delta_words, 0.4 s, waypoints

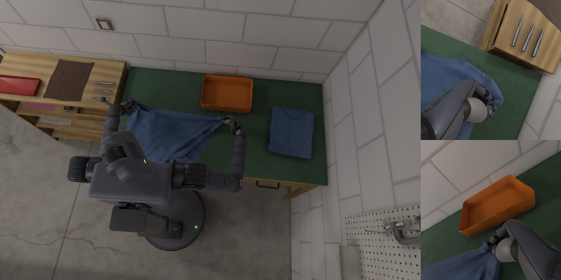R 70 1467 710, -82 49 31, 48 28 83, 0, tips 9 50 121, 22 46 124, 2 54 128, -13 47 122, -27 49 110. L -476 1379 793, 45 34 83, 42 -90 14, 0, tips 17 -46 122, 22 -56 127, 4 -46 125, -13 -47 121, -27 -49 110. Base. Camera 2361, 0 93 36, 100 0 0

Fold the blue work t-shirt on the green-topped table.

R left 3 up 2 near 19 tipaway 12 ccw 6 tipright 6 open 1t512533478i496478487m503480489r500500500l500500500 L left 3 up 8 near 45 tipaway 0t505463475i495533484m502512493r500500500 B501500500
